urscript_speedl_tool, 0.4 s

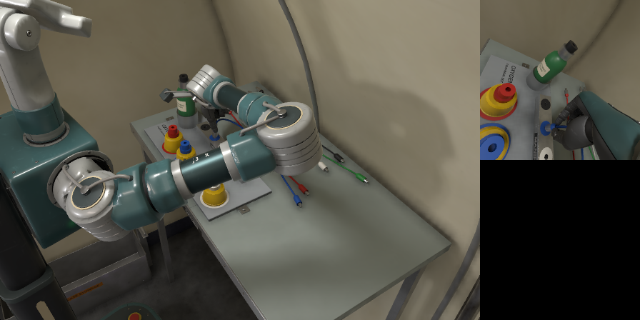R -68 714 927, 12 99 0, -2 0 100, 0, tips 15 37 124, 16 58 125, 7 43 74, -10 40 66, -22 39 59. Base. Camera 794, 0 67 74, 100 0 0

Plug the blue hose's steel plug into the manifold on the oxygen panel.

speedl(in_tool([0.009, 0.005, 0.017, 0.00, 0.00, 0.00]), a=5)
rq_move(255)
set_thumb([0.002, 0.020, -0.006])
set_index([0.004, -0.020, -0.006])
set_middle([0.000, 0.000, 0.000])
set_ring([0.000, 0.000, -0.002])
set_little([0.000, 0.000, 0.000])
set_base([0.000, 0.000, 0.000])
